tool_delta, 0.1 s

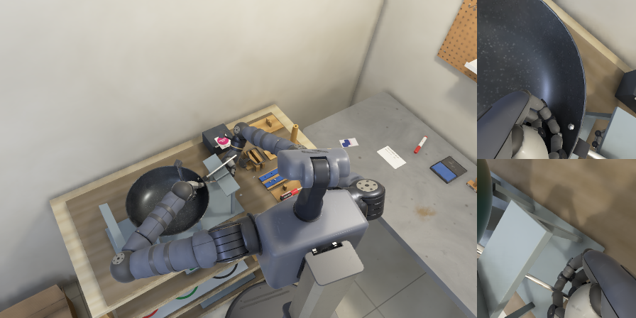R -18 1380 974, 12 39 -91, -65 72 22, 0, tips 17 41 105, 19 56 107, 7 45 63, -11 43 56, -22 42 51. L -128 1311 902, 65 54 54, 73 -65 -22, 0, tips 17 -36 105, 19 -54 108, 7 -44 66, -10 -42 58, -22 -41 53. Base. Camera 1478, 1 78 62, 100 -2 0

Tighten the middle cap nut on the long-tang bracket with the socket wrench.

R501499500500500500500t504522486i509470466r501499500l500500500 L500501502500500499500t500498499i501504498m500500499r500500500l500500500 B500500500
